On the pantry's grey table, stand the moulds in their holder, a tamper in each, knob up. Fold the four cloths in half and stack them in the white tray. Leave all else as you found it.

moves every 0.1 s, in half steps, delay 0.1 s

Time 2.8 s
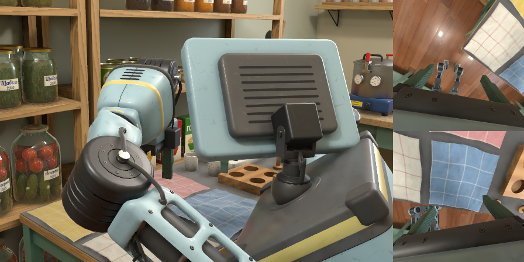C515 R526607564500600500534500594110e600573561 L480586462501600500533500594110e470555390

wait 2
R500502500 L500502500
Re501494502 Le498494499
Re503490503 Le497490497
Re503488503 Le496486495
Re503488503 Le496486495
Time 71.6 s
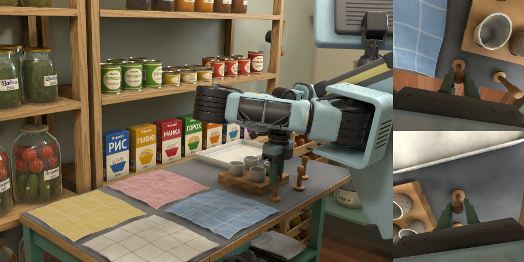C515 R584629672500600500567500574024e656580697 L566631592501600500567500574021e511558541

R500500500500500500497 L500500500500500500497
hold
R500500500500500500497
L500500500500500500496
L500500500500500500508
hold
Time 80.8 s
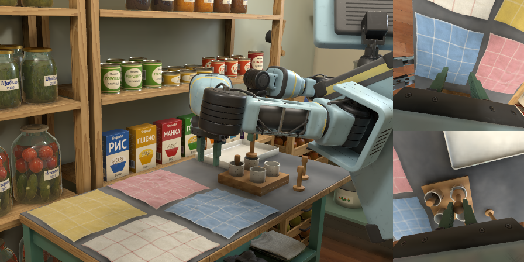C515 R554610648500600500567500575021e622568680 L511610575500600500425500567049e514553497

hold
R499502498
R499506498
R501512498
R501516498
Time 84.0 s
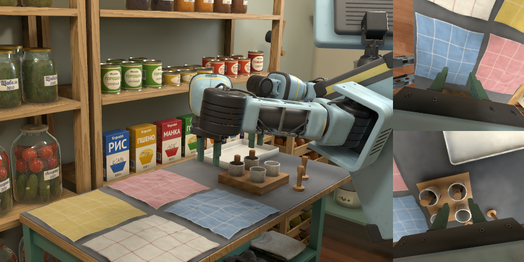C515 R559613644500600500567500574044e625571682 L511610575500600500425500567049e514553497

R578498440e519504515
R579498438e514498510
R579500438e512480511
R579502438e506478506
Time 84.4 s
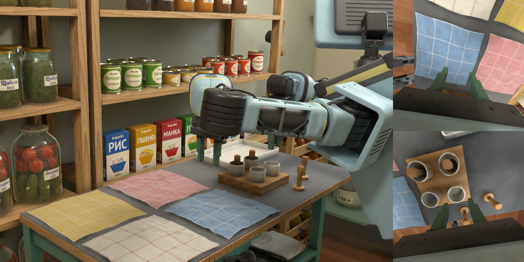C515 R576612630500600500567500575044e629570685 L511610575500600500425500567049e514553497

R571502445e501492502
R562506451498500499500e497504497
R539522469e499514498
R517536486
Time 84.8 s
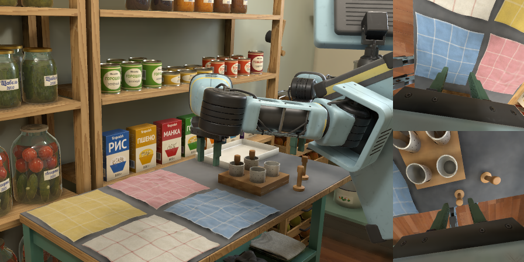C515 R590613619499600500567500575044e629570685 L511610575500600500425500567049e514553497

R505532494
R502522499
R500512500
R500506500
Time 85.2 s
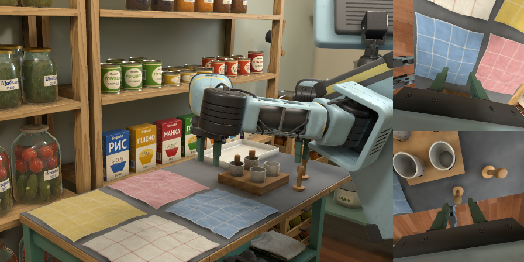C515 R592620618500600500567500574044e629573685 L511610575500600500425500567049e514553497

hold
hold
hold
R500502500
R500506500
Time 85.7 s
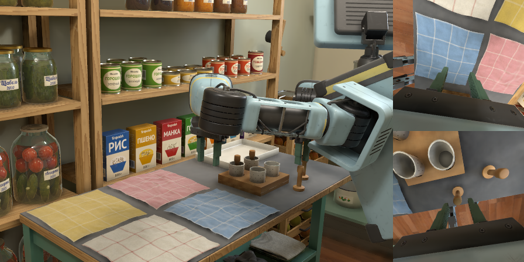C515 R592620618500600500567500574044e629574685 L511610575500600500425500567049e514553497

R500512500
R498518501
R498522501
R500526500
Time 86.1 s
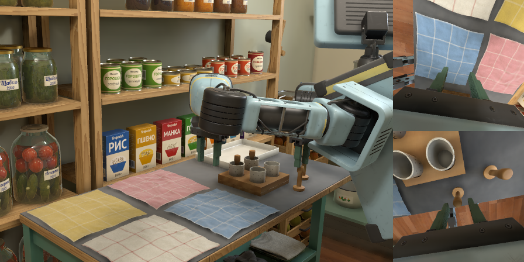C515 R591624618500600500567500574044e629576685 L511610575500600500425500567049e514553497

R500524500
R500520500
R499512498
R500508500
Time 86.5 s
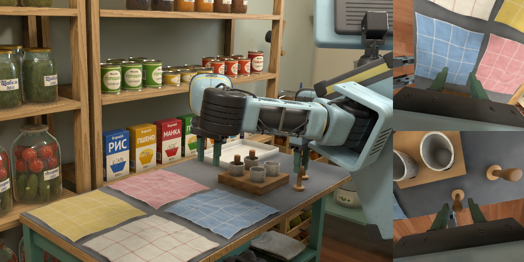C515 R591628618500600500567500574044e630579684 L511610575500600500425500567049e514553497

R500504500
hold
R500500500500500500497
R500500500500500500496
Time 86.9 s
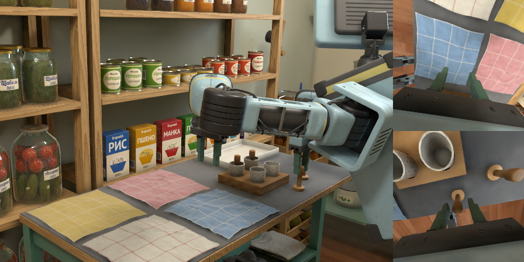C515 R591629618500600500567500574041e630579684 L511610575500600500425500567049e514553497

hold
R500500500500500500497
hold
R500500500500500500497
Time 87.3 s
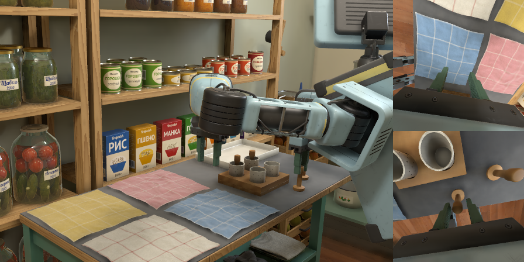C515 R591629618500600500567500574037e630579684 L511610575500600500425500567049e514553497

hold
R500500500500500500497
hold
R500500500500500500497
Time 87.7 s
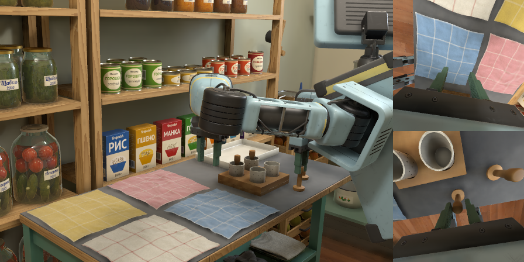C515 R591629618500600500567500574031e630579684 L511610575500600500425500567049e514553497

hold
R500500500500500500497
hold
R500500500500500500497
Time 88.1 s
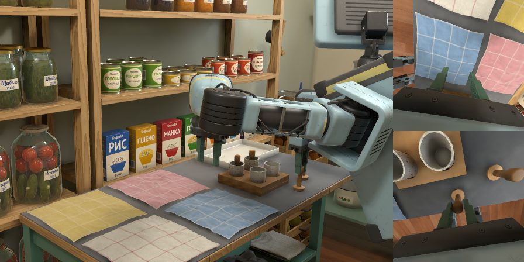C515 R591629618500600500567500574025e630579684 L511610575500600500425500567049e514553497

hold
R500500500500500500497
hold
hold
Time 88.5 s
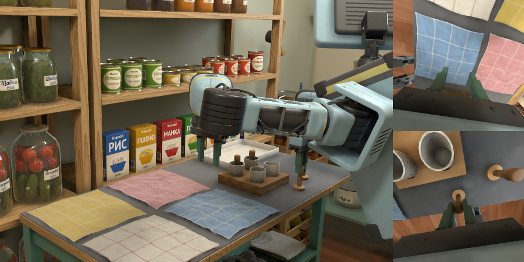C515 R591629618500600500567500574021e630579684 L511610575500600500425500567049e514553497

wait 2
R500494500
R500484500
R500472500
R500462500
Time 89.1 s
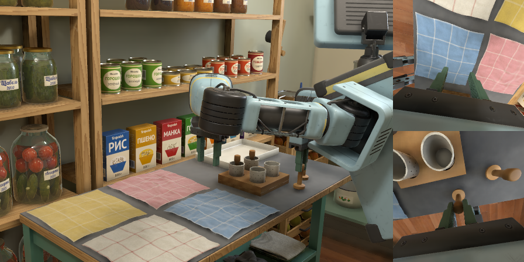C515 R591626618500600500567500574021e630577685 L511610575500600500425500567049e514553497

R500446500
R496434501
R485426500
R468428499e479450487
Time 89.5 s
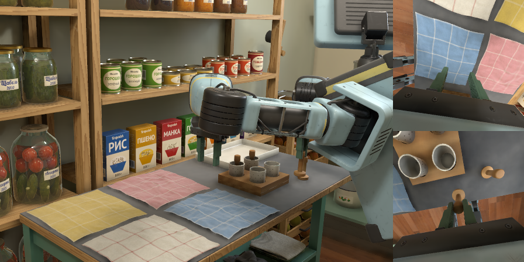C515 R590612618500600499567501574021e628569684 L511610575500600500425500567049e514553497

R439452498
R415482497
R405496498
R405500498
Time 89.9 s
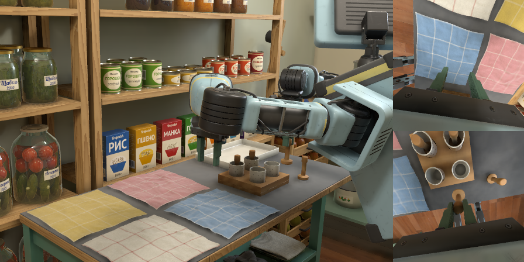C515 R573605617501600499567500575021e619564678 L511610575500600500425500567049e514553497

R416502499
R429504499
R445510498
R464516499
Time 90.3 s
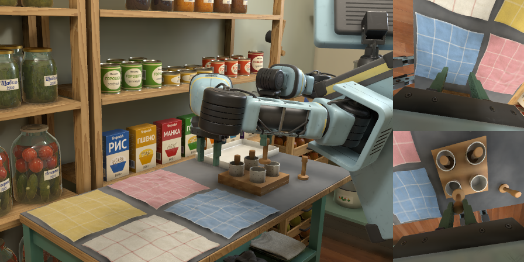C515 R558606617501600499567500575021e612564670 L511610575500600500425500567049e514553497

R483518499
R496516501
R500512500
R500506500
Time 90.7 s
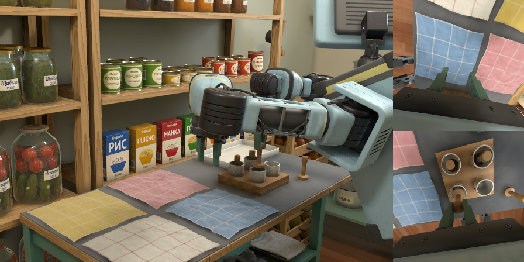C515 R555609617500600499567500574021e611566669 L511610575500600500425500567049e514553497

R500502500
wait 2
R500502500
R499506498
R499512498
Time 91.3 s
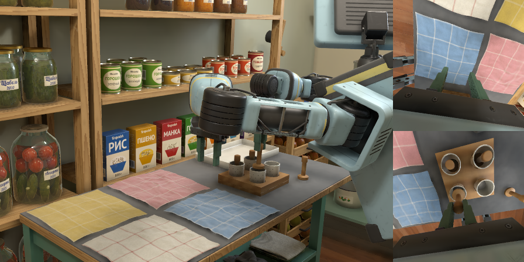C515 R555610617500600499567501574021e611566669 L511610575500600500425500567049e514553497

R499516498
R499522498
R500528500
R500532500e500510500
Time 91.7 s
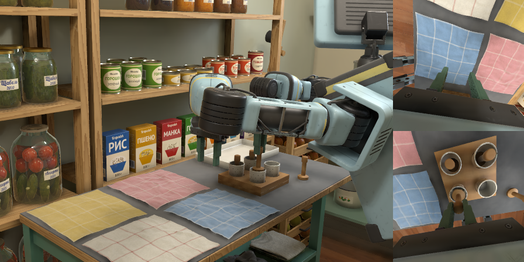C515 R555614617500600499567501574021e612569668 L511610575500600500425500567049e514553497

R500534500
R500532500
R500528500
R500522500
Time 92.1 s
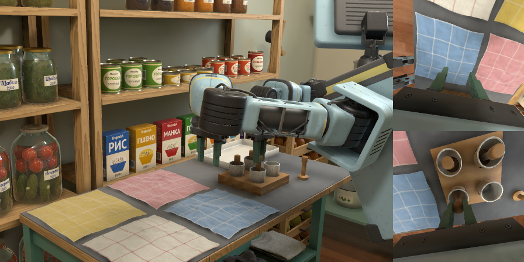C515 R555621617500600499567500574021e612572669 L511610575500600500425500567049e514553497

R500516500
R500512500
R500508500
hold
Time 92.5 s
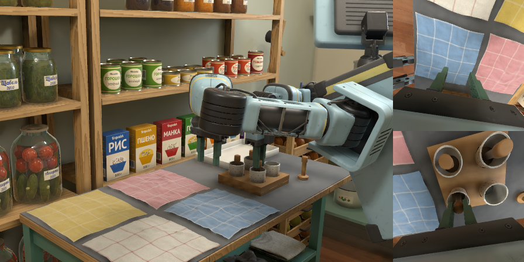C515 R555625617500600499567500574021e612574668 L511610575500600500425500567049e514553497

hold
R500500500500500500519
hold
hold
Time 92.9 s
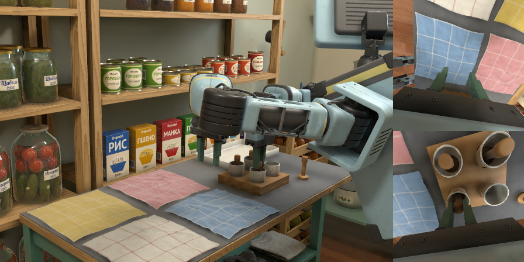C515 R555625617500600499567500574031e612574668 L511610575500600500425500567049e514553497

hold
hold
hold
R500494500
R500486500
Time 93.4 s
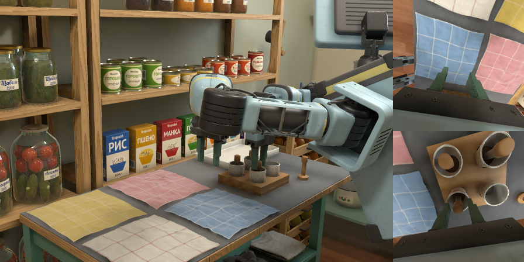C515 R555624617500600499567500574040e612573668 L511610575500600500425500567049e514553497

R500474500500500500503
R502462501500500500504
R513452509
R529452520
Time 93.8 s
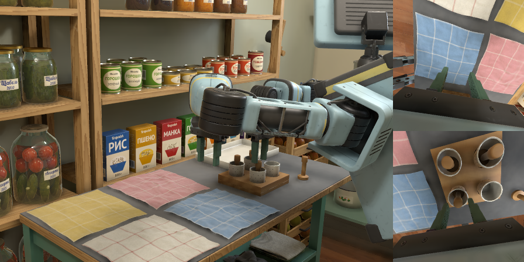C515 R556617617500600499567501574044e613570670 L511610575500600500425500567049e514553497

R552470534e536482543
R570490545e556492558
R579498551
R583500552
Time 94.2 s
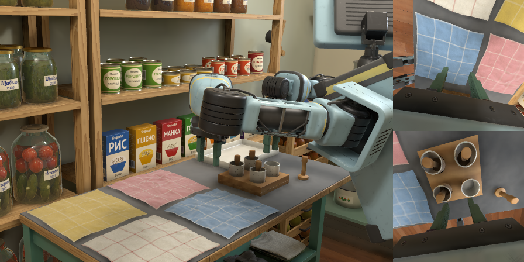C515 R570612626499600499567501574044e624568681 L511610575500600500425500567049e514553497

R583500552
R583500552
R580500551
R577500547
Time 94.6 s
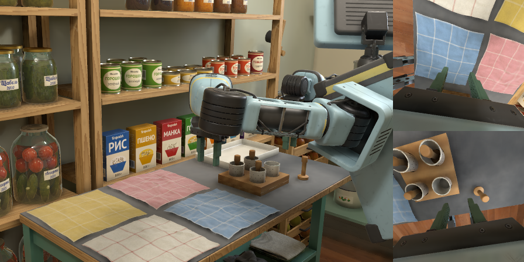C515 R589612638499600499567501574044e642569693 L511610575500600500425500567049e514553497

R570504543e578498530
R557512537e570498523
R534524523
R513534509
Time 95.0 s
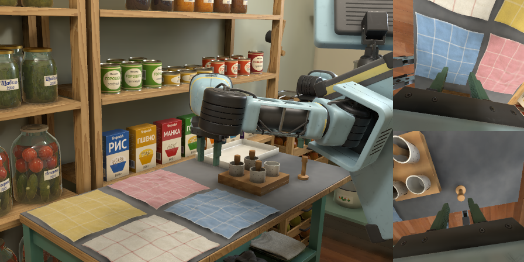C515 R601615646499600499567501574044e657570698 L511610575500600500425500567049e514553497

R502530501
R500520500
R500510500
R500506500
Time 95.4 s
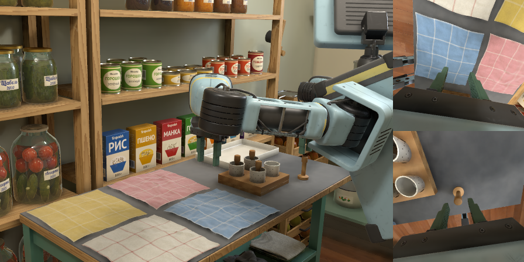C515 R602620646500600499567501574044e658573698 L511610575500600500425500567049e514553497

hold
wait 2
R500502500
R500506500
R500512500
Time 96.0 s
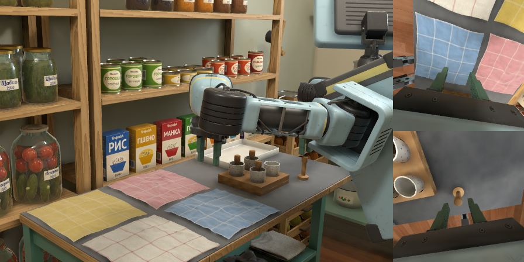C515 R602621646500600499567501574044e658574698 L511610575500600500425500567049e514553497

R500516500
R500522500
R500526500
R500524500
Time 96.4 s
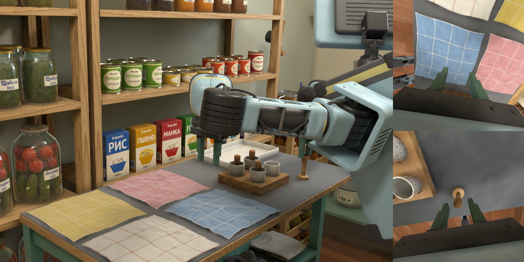C515 R602625646500600499567500574044e658576698 L511610575500600500425500567049e514553497

R500520500
R502514499
R500508500
hold
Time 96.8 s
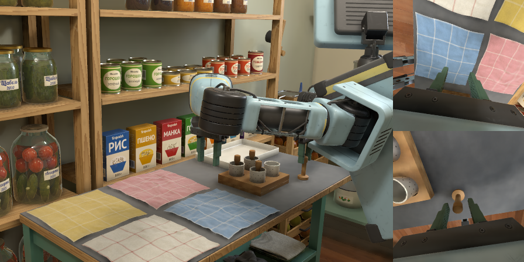C515 R602629646500600499567500574044e659578698 L511610575500600500425500567049e514553497

hold
R500500500500500500497
R500500500500500500496
hold
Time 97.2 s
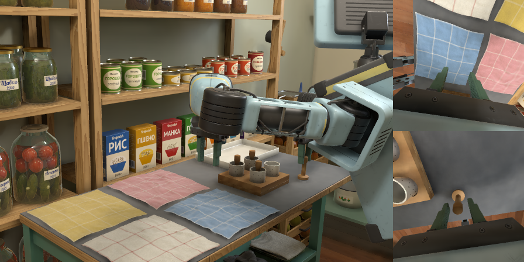C515 R602629646500600499567500574040e659578698 L511610575500600500425500567049e514553497

R500500500500500500497
hold
R502500499500500500497
hold
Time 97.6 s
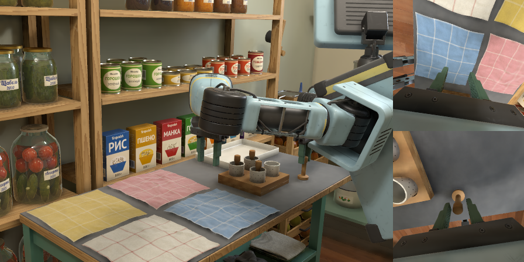C515 R602629646500600499567500574034e659578698 L511610575500600500425500567049e514553497

R500500500500500500497
hold
R500500500500500500497
hold
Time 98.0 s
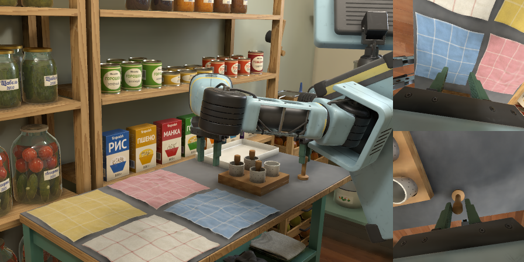C515 R602629646500600499567500574028e659578698 L511610575500600500425500567049e514553497

R500500500500500500497
hold
R500500500500500500497
hold
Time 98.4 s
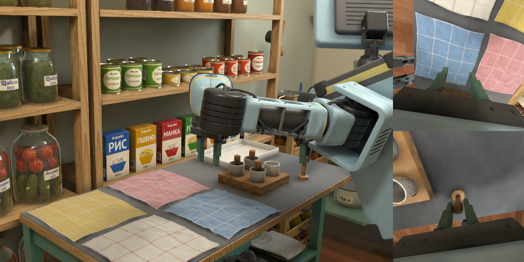C515 R602629646500600499567500574022e659578698 L511610575500600500425500567049e514553497

R500500500500500500497
hold
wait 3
R500494500
R500486500
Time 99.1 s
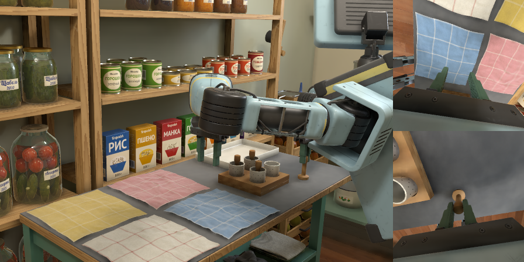C515 R602629646500600499567500574021e659578698 L511610575500600500425500567049e514553497

R500474500
R500462500
R500448500
R498436501
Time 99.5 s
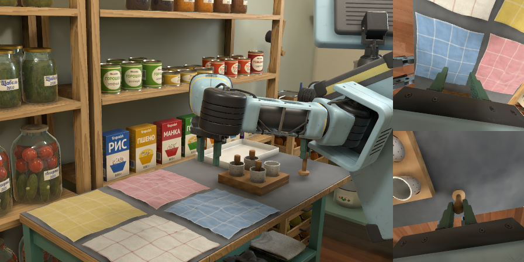C515 R602622646500600499567501574021e658574698 L511610575500600500425500567049e514553497

R488426495e479454498
R474426491e464452492
R448450480
R424478471
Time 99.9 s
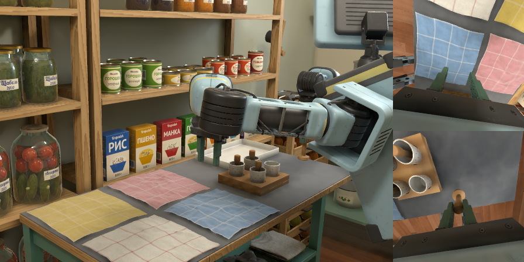C515 R598606644500600499567501574021e650565696 L511610575500600500425500567049e514553497

R414496466
R414500466
R424500469
R435502474
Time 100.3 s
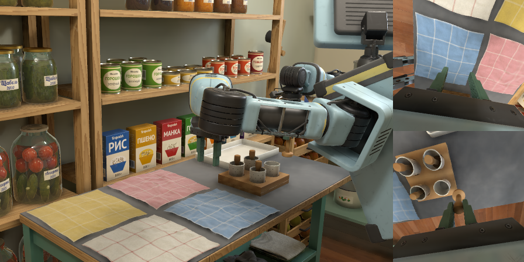C515 R579605637501600499567500574021e633565688 L511610575500600500425500567049e514553498

R452510481
R470518490
R486518496
R498514499
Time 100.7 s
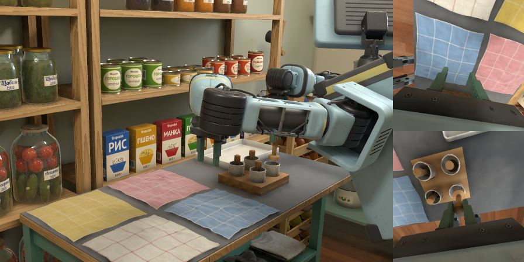C515 R570608633500600499567500574021e627566684 L511610575500600500425500567049e514553498

R500510500
hold
R500502500
hold
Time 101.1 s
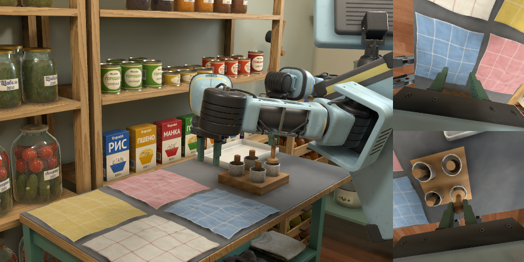C515 R570610633500600499567501574021e627567684 L511610575500600500425500567049e514553497

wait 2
R500502500
R500506500
R499512498
R499516498e500500500
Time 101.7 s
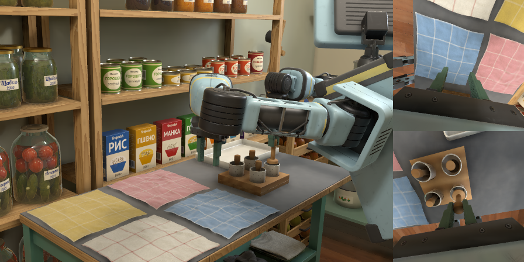C515 R570611633500600499567501574021e627568684 L511610575500600500425500567049e514553497

R499524498
R500528500
R500532500
R500532500
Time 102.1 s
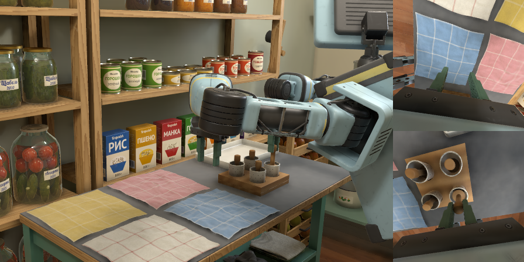C515 R570617633500600499567501574021e627570684 L511610575500600500425500567049e514553497

R500532500
R500528500
R500522500
R500516500
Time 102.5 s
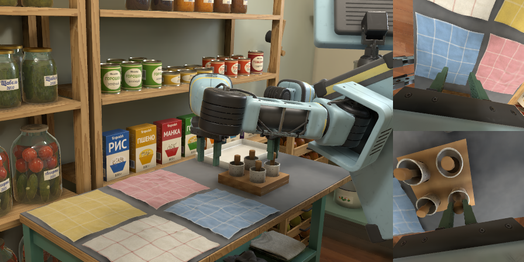C515 R570623633500600499567501574021e628574684 L511610575500600500425500567049e514553497

R500510500
R500506500
R500504500
hold
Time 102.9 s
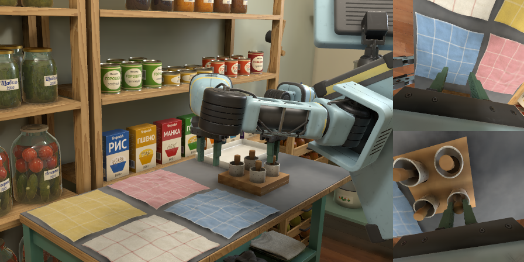C515 R570625633500600499567501574021e628574684 L511610575500600500425500567049e514553497

hold
R500500500500500500519
hold
hold
hold
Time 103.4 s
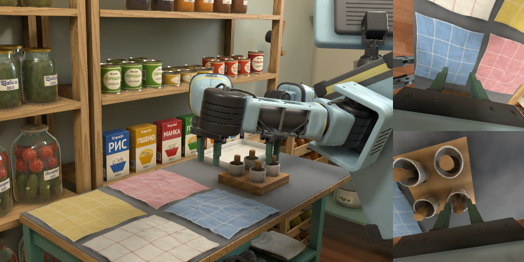C515 R570625633500600499567501574040e628574684 L511610575500600500425500567049e514553497

hold
hold
R500492500
R500482500 L499500498
R500466500 L499500496
